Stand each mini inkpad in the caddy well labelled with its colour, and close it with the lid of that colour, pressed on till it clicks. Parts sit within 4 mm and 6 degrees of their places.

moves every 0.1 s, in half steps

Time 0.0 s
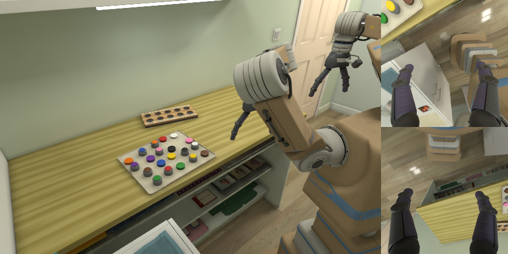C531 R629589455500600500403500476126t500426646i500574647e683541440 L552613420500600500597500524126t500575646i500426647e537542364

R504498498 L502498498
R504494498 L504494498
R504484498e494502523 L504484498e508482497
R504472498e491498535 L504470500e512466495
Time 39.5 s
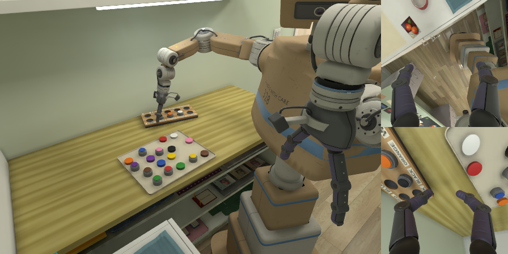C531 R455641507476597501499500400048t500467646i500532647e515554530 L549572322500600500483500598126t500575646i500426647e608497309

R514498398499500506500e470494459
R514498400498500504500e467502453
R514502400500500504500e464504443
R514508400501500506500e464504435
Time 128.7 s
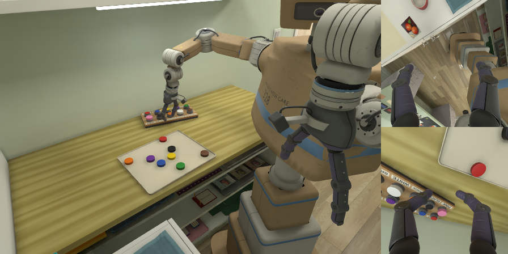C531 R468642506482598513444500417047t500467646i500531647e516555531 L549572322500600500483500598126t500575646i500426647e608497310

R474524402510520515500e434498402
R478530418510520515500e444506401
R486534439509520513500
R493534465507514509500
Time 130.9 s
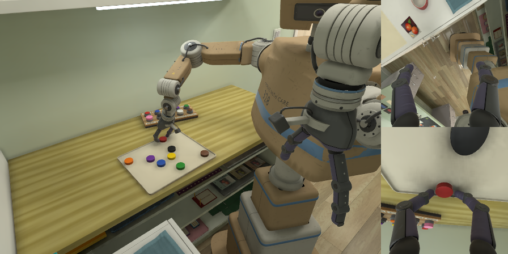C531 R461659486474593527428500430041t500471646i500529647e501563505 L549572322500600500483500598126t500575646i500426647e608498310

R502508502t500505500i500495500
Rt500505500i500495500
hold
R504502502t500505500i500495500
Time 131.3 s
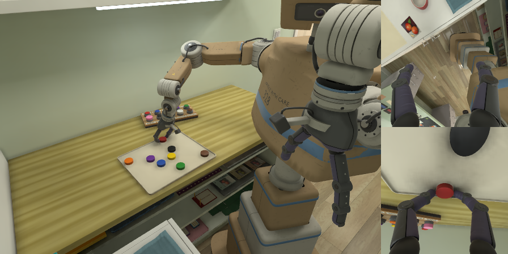C531 R461659486473593527428500430036t500474646i500527647e501564505 L549572322500600500483500598126t500575646i500426647e608498310

R504492502t500506500
R502476504t500502499i500498499
R499456508500496500500t500505498i500491497
R495442515500492500500t500507497i500487496
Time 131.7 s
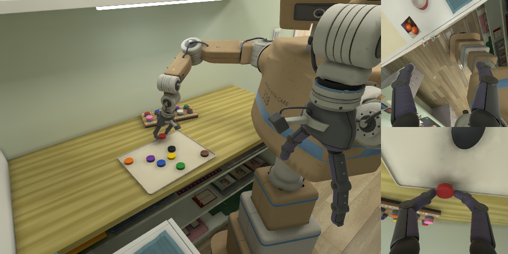C531 R461653487473593526430500429034t500476646i500526646e502561506 L549572322500600500483500598126t500575646i500426647e608498310

R485440536500490500500t500506498i500490497
R476442559500486500500e521462548
R467456578500482500500e528472558
R460470588500480500500e529484555
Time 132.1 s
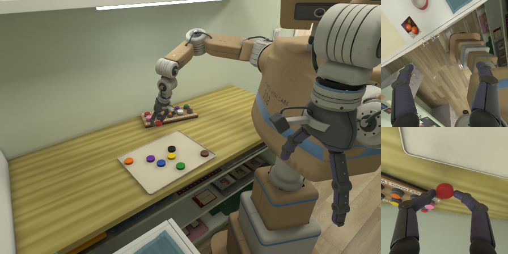C531 R455643501471593523439500421033t500476646i500525646e507553517 L549572322500600500483500598126t500575646i500426647e608498310

R459482590500480500500e529496549
R459488590502480502500e524498538
R457494595502480502500e521506532
R459498590500480502500t500508498i500489497e514520525
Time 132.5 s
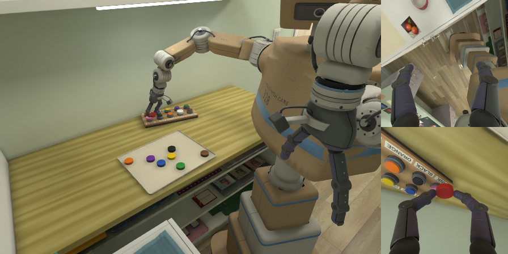C531 R445641521467593518451500413033t500476646i500525646e512553526 L549572322500600500483500598126t500575646i500426647e608498310

R459506592500478500500t500509498i500487497
R459510590500478500500t500510497i500485496
R463516578500480502500t500511496i500483495
R472520561502480502500t500513496i500481494
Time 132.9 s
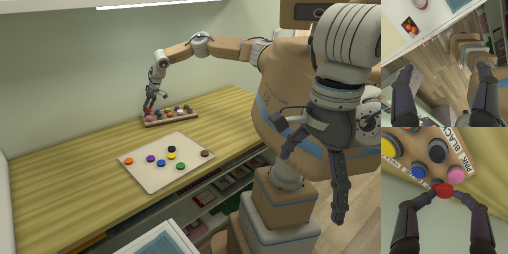C531 R437644538466593513464500407032t500476646i500525646e512558527 L549572322500600500483500598126t500575646i500426647e608498310

R480522542502484502500i500480494
R488520525502488502500
R497514512500492502500t500511497i500483495
R500508504t500507498i500489497
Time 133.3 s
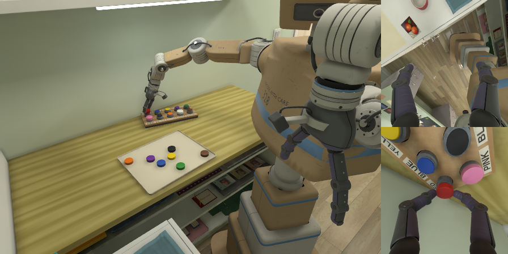C531 R433649545464593510473500404032t500476646i500525646e510564523 L549572322500600500483500598126t500575646i500426647e608498310

Rt500505499i500491498
R504498498
Rt500506498
hold
hold
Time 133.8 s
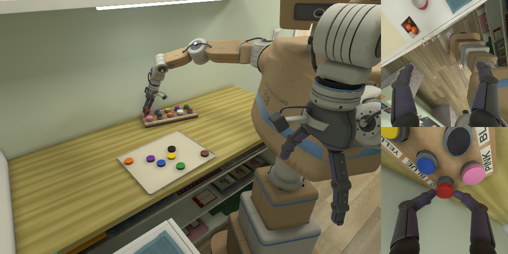C531 R433650545464593510473500404033t500476646i500525647e510565523 L549572322500600500483500598126t500575646i500426647e608498310

hold
R504496496
R506494495
hold
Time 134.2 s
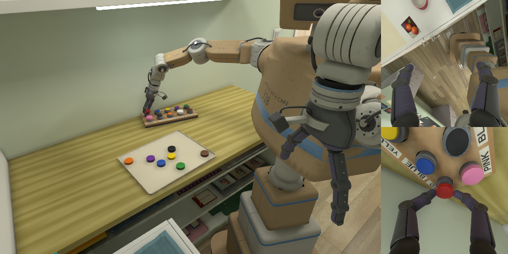C531 R433649544464593510473500404033t500476646i500525647e510565523 L549572322500600500483500598126t500575646i500426647e608498310

hold
hold
R502500500t500505499i500493498
R502504500t500503499i500495499
R502506500t500501500i500498500
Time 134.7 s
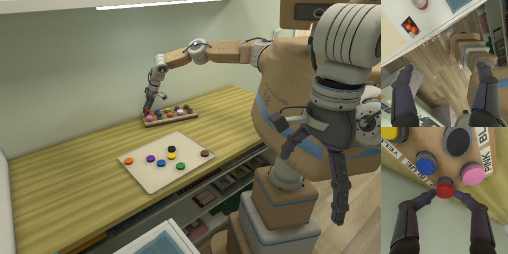C531 R433650545464593510473500404033t500475646i500525647e510565523 L549572322500600500483500598126t500575646i500426647e608498310

R502508500t500499500i500501500
R502506500t500497500i500503500
R504502500t500496500i500504500
hold
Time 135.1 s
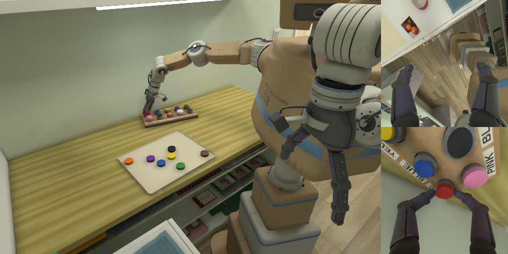C531 R433652545464593510473500404037t500473646i500527647e509567521 L549572322500600500483500598126t500575646i500426647e608498310

R504492498t500497500
R504484498
R504476498t500505500i500495500
R504476498t500505500
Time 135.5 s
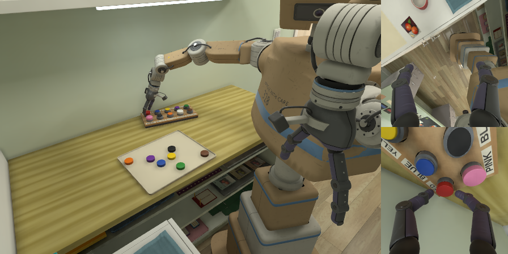C531 R433650545464593510473500404042t500471646i500529647e510565522 L549572322500600500483500598126t500575646i500426647e608498310

R504480498t500505500i500494500
Rt500505500i500494500
Rt500505500i500494500
Rt500505500i500494500
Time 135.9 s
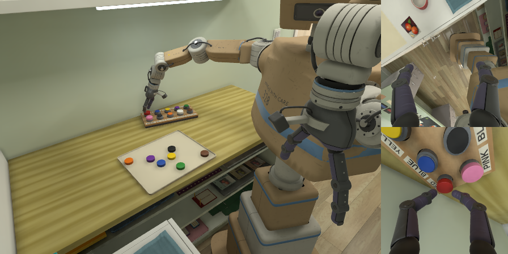C531 R433648545464593510473500404027t500478646i500522647e510564523 L549572322500600500483500598126t500575646i500426647e608498310

Rt500505500i500494500
Rt500505500i500494500
Rt500505500i500494500
Rt500505500i500494500
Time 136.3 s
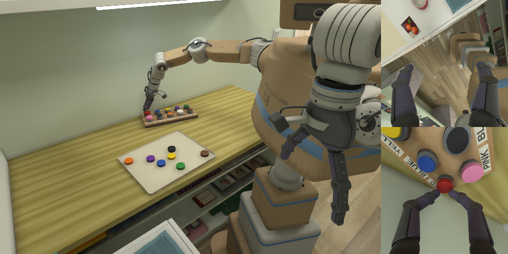C531 R433648545464593510473500404016t500483646i500516647e510564523 L549572322500600500483500598126t500575646i500426647e608498310

Rt500505500i500494500
Rt500505500i500494500
Rt500505500i500494500
Rt500505500i500494500
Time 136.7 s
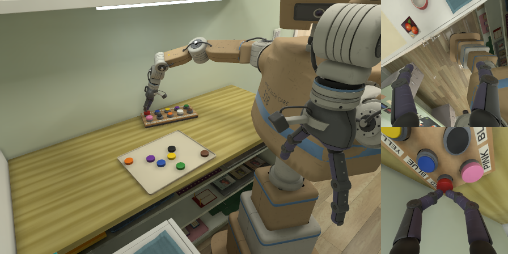C531 R433648545464593510473500404002t500490646i500509647e510564523 L549572322500600500483500598126t500575646i500426647e608498310

R504498498t500505500
R504504498t500506498i500491496
R504510498t500519490i500472483
R502514498t500522487i500467478
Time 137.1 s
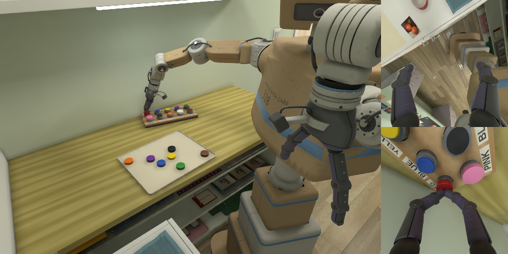C531 R433649545463593510473500404000t500493646i500506647e510565523 L549572322500600500483500598126t500575646i500426647e608498310

R502520498t500525484i500463474
R504524500t500536472i500451453
R504526500t500536471i500450451
hold
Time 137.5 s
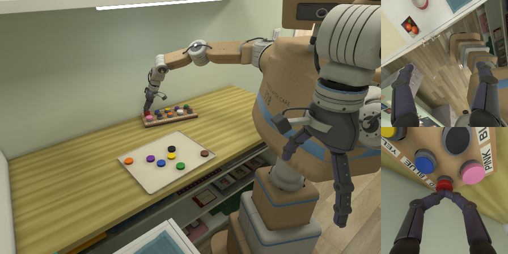C531 R433650545462592510473500404000t500495644i500505646e509567521 L550573321500600500483500598126t500575646i500426647e607498310

R504524502500498496500t500535472i500450452
hold
hold
R506522501
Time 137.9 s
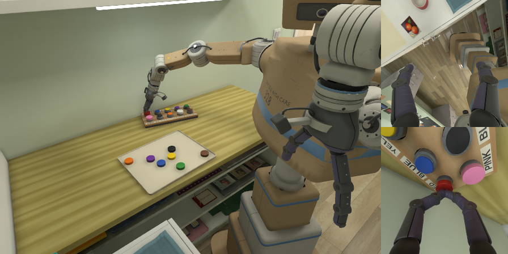C531 R433650545463592510473500404000t500496644i500505645e508567520 L550573322500600500483500598126t500575646i500426647e607498310

R508508499t500529479i500456462
R508494499t500507494i500481487
R506482499t500480501i500516500
R508472497t500473502i500528501
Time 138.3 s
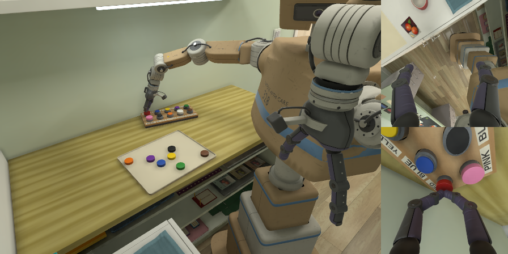C531 R433649545464593510474500404000t500491644i500504644e509565522 L549572322500600500483500598126t500575646i500426647e608498310

R518464480500502500500
R528462457500504498500
R538470432497508494500
R544482415497510492500
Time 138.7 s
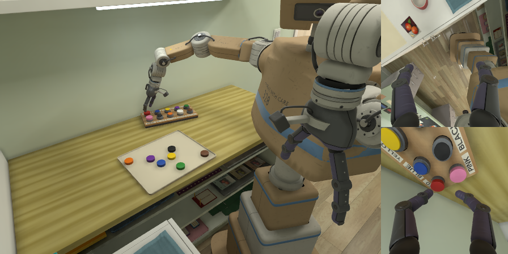C531 R438642536466593511470500404046t500468646i500531646e513558528 L549572322500600500483500598126t500575646i500426647e608498310

R551488403497510492500
R554492398497510492500
R555496400497512492500
R552498398497512490500
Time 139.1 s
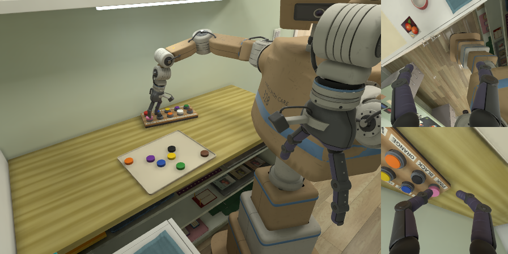C531 R447641518470595512464500407047t500468646i500532646e514555529 L549572322500600500483500598126t500575646i500426647e608498310

R554498398495512490500
R554500398495512490500e472494457
R554502396495512490500e469484447
R554504398495512490500e468486441
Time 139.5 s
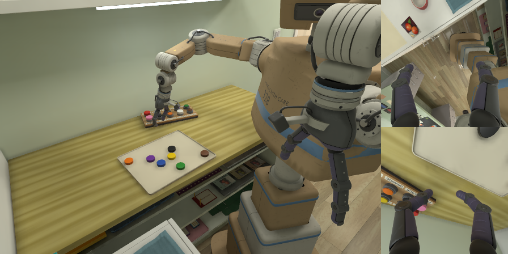C531 R459641493478597511455500411047t500468646i500532646e509554521 L549572322500600500483500598126t500575646i500426647e608498310

R553508400495512490500e470492439
R551516405495512490500e472492434
R545528421495512492500
R536534436495512492500
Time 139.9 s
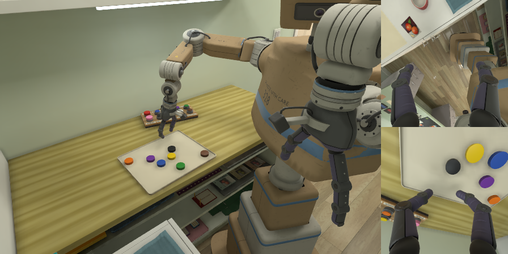C531 R470645473484598510447500415047t500468646i500532646e503553508 L549572322500600500483500598126t500575646i500426647e608498310

R526536455495510492500
R514530475496506496500
R507520491496504498500
R506510497
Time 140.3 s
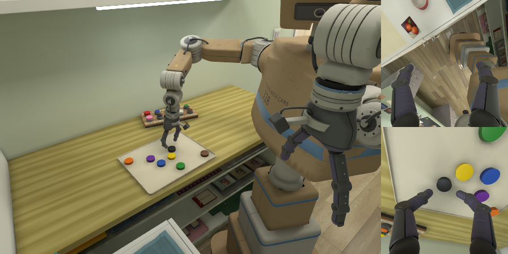C531 R473652466488599508442500419047t500468646i500532646e501558502 L549572322500600500483500598126t500575646i500426647e608498310

hold
hold
R500498502
hold
R502502502
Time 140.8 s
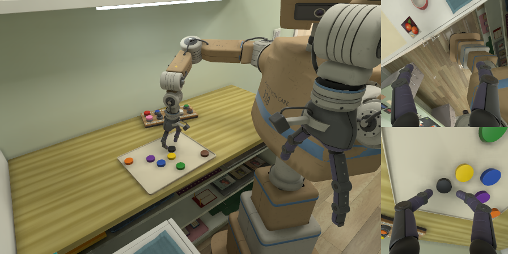C531 R473653466489599508442500419047t500468646i500532646e501558503 L549572322500600500483500598126t500575646i500426647e608498310

R502518502
R500534504t500506500i500495500
R500530504
R502520502500500500500
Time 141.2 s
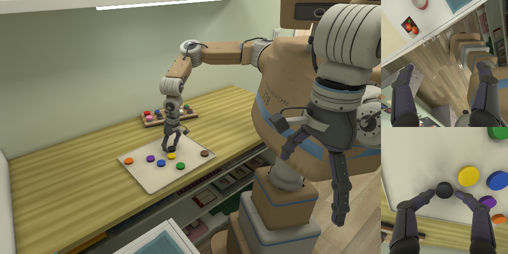C531 R473659466489599508442500419039t500473646i500528646e501562502 L549572322500600500483500598126t500575646i500426647e608498310

Rt500506500i500495500
hold
Rt500506500i500495500
R502500500t500506499i500495500
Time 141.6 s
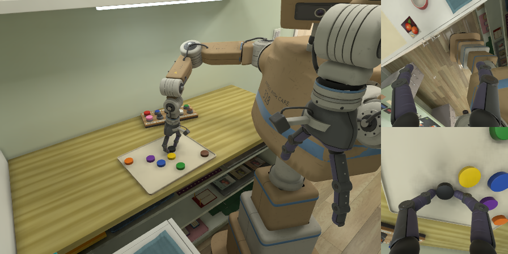C531 R473659466489599509442501419036t500474647i500527647e501563502 L549572322500600500483500598126t500575646i500426647e608498310

R502490500t500505498i500495499
R500474500t500509497i500488497
R499452508t500513495i500480493
R498438520i500479493e506458520 Le496498502
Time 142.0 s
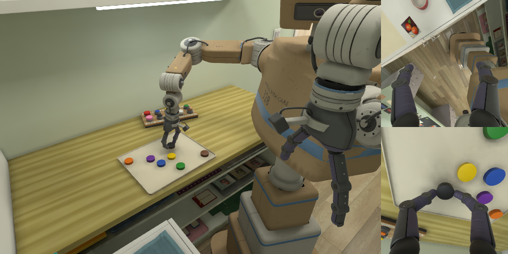C531 R473653467489599508442500419032t500477646i500526646e501560503 L549572322500600500483500598126t500575646i500426647e608498310

R489436547t500514496i500479493
R481446574
R473460593
R468472606
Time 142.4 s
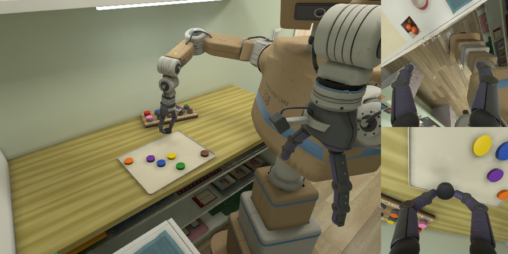C531 R468643484489599508442500419032t500477646i500525646e505552514 L549572322500600500483500598126t500575646i500426647e608498310

R468484610
R468492608e524492540
R468496608e521498534
R468498608e517506527
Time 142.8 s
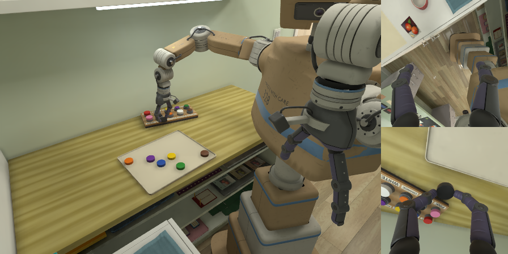C531 R461641508489599508442500419032t500477646i500525646e511551525 L549572322500600500483500598126t500575646i500426647e608497310

R468504610e510508515
R470508605
R473514593
R479520574
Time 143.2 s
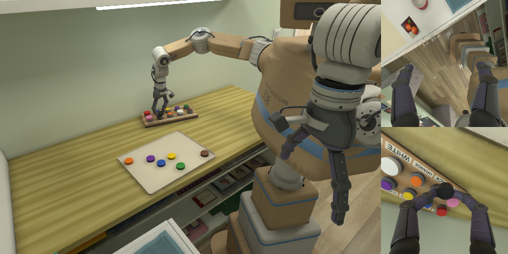C531 R455644527489599507442500419032t500477646i500525646e513554527 L549572322500600500483500598126t500575646i500426647e608497310

R485524554
R493522529
R497516514
R500508504
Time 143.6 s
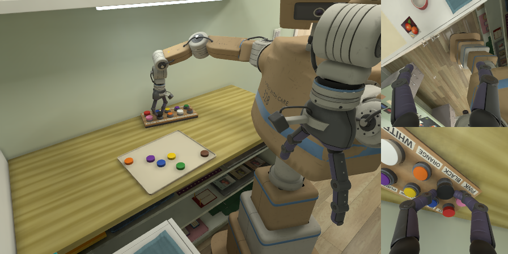C531 R452649536489599508442500419032t500477646i500525646e511558524 L549572322500600500483500598126t500575646i500426647e608497310

hold
R502498500
hold
hold
R504498500t500511496i500482494
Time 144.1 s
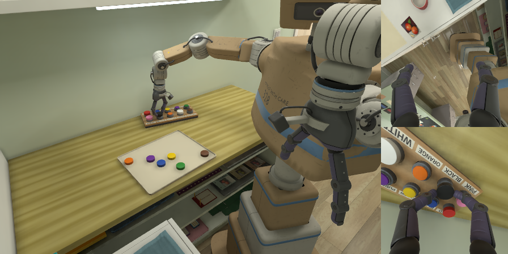C531 R452650536489599508442500419032t500477646i500525646e510559524 L549572322500600500483500598126t500575646i500426647e608497310

R502502500t500508498i500488497
R502508500t500503499i500496499
R504510500t500499500i500501500
R504506500t500497500i500503500
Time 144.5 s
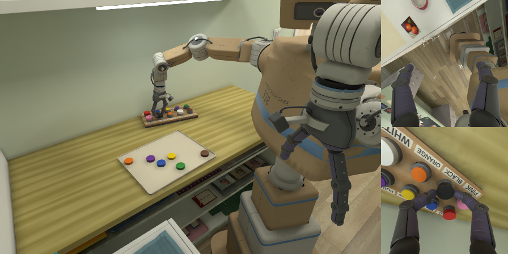C531 R452652536489599508442500419035t500476646i500527647e510560524 L549572322500600500483500598126t500575646i500426647e608497310

R502500500t500495500i500505500
Ri500504500
R502494498t500496500i500501500
R504484498
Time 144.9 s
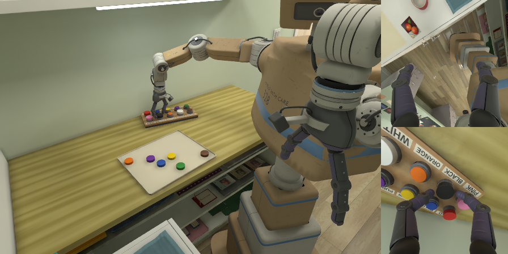C531 R452652536489599508442500419043t500471646i500531647e510561523 L549572322500600500483500598126t500575646i500426647e608497310

R504476498500500498500t500506500i500495500
R504476498498500498500t500506500i500495500
R504482496498500498500i500495500
R502488498t500506500i500495500
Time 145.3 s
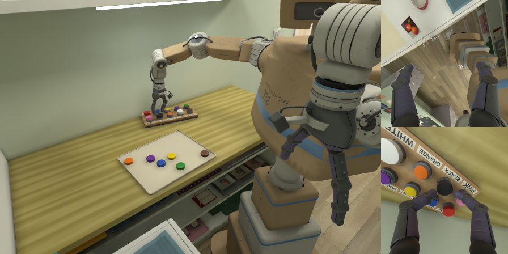C531 R452648536490599507442500419033t500476646i500526647e510559523 L549572322500600500483500598126t500575646i500426647e608497310

R502494500500500498500t500506500i500495500
R504496498t500506500i500495500
Rt500506500i500495500
Rt500506500i500495500
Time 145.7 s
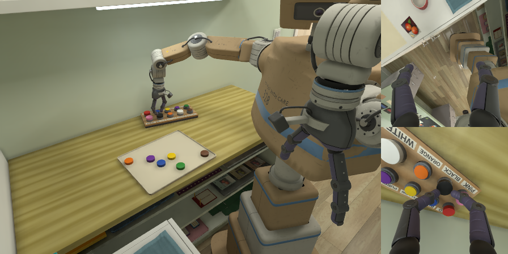C531 R452648536491599507442500419019t500484646i500520647e509559522 L549572322500600500483500598126t500575646i500426647e608497310

Rt500506500i500495500
Rt500506500i500495500
Rt500506500i500495500
Rt500506500i500495500
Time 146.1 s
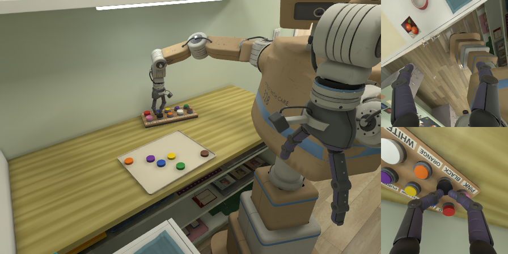C531 R452648536491599507442500419008t500490646i500515647e509559522 L549572322500600500483500598126t500575646i500426647e608497310

Rt500505500i500495500
Ri500495500
R502500498i500495500
R502504498498500498500i500495500
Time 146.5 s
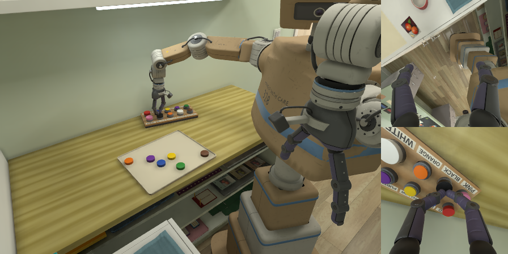C531 R452648536491599506442500419000t500495647i500510647e509559522 L549572322500600500483500598126t500575646i500426647e608497310

R504510500i500494500
R504516500t500506497i500491496
R504520500t500520489i500472483
R504526502t500533477i500456464
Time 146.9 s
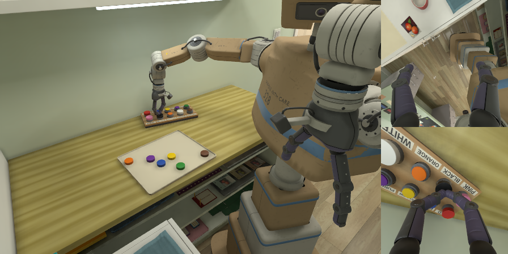C531 R452650535491599506442500419000t500496645i500507646e508561520 L550572322500600500483500598126t500575646i500426647e608497310

R504524502t500537470i500451453
Rt500536471i500451454
hold
R504522502t500535472
hold
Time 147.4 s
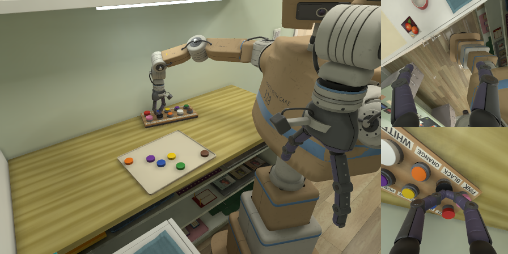C531 R452650536491599506442500419000t500498644i500507645e508561520 L550573321500600500483500598126t500575646i500426647e607497310

R504512502t500529478i500457464
R504498502t500506494i500481488
R504486502t500478501i500514500
R504474500t500471502i500526502
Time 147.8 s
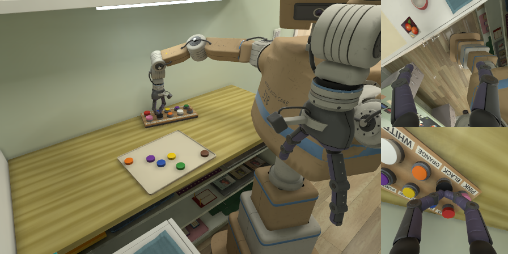C531 R452649536492600506442500419003t500488644i500508643e508560521 L549572322500600500483500598126t500575646i500426647e607497310

R509466485500498500500
R515464464500496500500
R520468440500494500500
R526478417502492500500
